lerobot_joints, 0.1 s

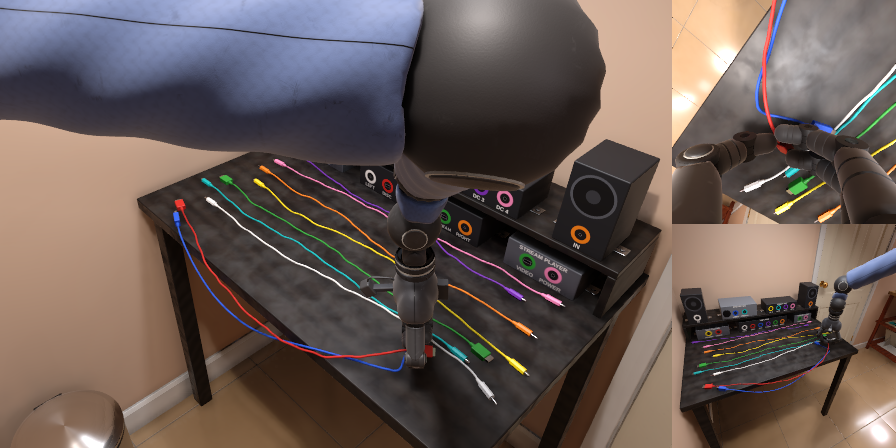R joints 83 113 -120 104 -52 -12 93, 209 -870 37, -1 -11 -99, 97 -26 2, 3, tips 0 -20 163, 15 -1 158, -15 13 157. Torso joints 824. Base. Camera -411 -650 775, 80 -10 -60, -12 -99 1
{"j1.pos": 82.6, "j2.pos": 113.3, "j3.pos": -120.2, "j4.pos": 104.4, "j5.pos": -52.3, "j6.pos": -12.4, "j7.pos": 93.1, "grip.pos": 2, "thumb_x.pos": 0.0, "thumb_y.pos": -19.9, "thumb_z.pos": 162.6, "index_x.pos": 15.2, "index_y.pos": -1.2, "index_z.pos": 158.2, "middle_x.pos": -15.2, "middle_y.pos": 12.9, "middle_z.pos": 157.4, "t1.pos": 823.6, "forward.pos": 0.0, "left.pos": 0.0, "turn_left.pos": 0.0}

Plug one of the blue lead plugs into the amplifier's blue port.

{"j1.pos": 83.0, "j2.pos": 112.4, "j3.pos": -122.6, "j4.pos": 103.4, "j5.pos": -49.9, "j6.pos": -12.5, "j7.pos": 92.9, "grip.pos": 0, "thumb_x.pos": 0.0, "thumb_y.pos": 1.5, "thumb_z.pos": 147.2, "index_x.pos": 15.2, "index_y.pos": -10.6, "index_z.pos": 151.2, "middle_x.pos": -15.2, "middle_y.pos": -0.5, "middle_z.pos": 152.7, "t1.pos": 830.3, "forward.pos": 0.0, "left.pos": 0.0, "turn_left.pos": 0.0}
